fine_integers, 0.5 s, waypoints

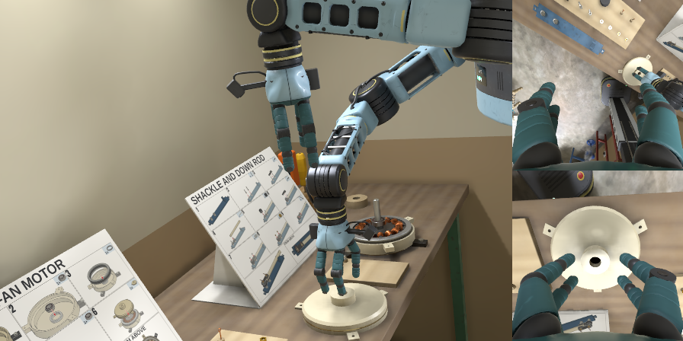R 478 38 81, 0 0 -100, 53 85 0, 60, tips 19 -38 131, 19 38 131, -19 38 131, -19 -38 131. L 543 280 435, 0 0 -100, 0 -100 0, 112, tips 19 66 131, 19 -66 131, -19 -66 131, -19 66 131. Base. Camera 598 1224 677, 1 -96 -27, -99 3 -16
47758,3808,8132,8692,30187,4,5997,1877,-3826,13069,1857,3791,13087,-1857,3780,13099,-1857,-3782,13074,54333,28049,43496,31403,11,-39,11170,1857,6610,13105,1857,-6607,13105,-1857,-6607,13105,-1857,6614,13101,0,0,0

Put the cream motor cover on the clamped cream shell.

47841,3360,6047,8696,30201,129,3908,1877,-3289,13070,1857,2960,13088,-1857,2949,13100,-1857,-2950,13076,54334,28029,43503,31418,10,-23,11170,1857,6610,13104,1857,-6607,13105,-1857,-6607,13105,-1857,6614,13101,2,6,1
